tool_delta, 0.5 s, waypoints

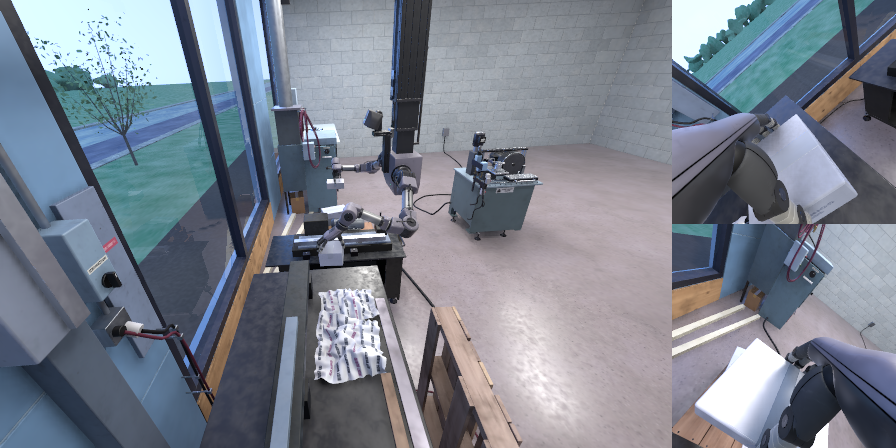R -48 913 2493, 0 100 -7, -1 7 100, 96, tips 15 -14 122, 26 104 124, 5 104 126, -16 104 123, -39 96 106. L -49 821 1234, 8 100 0, 100 -8 -5, 96, tips 15 5 124, 28 -124 112, 5 -124 115, -18 -124 110, -41 -108 99. Base. Camera 1922, -2 48 88, 100 4 0

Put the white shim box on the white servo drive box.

R501500499500500500493t501537503i502475504m500483500r497490502l500502499 L500499497501500499500t502458498i505517507m500512504r495509504l500499499 B507485493
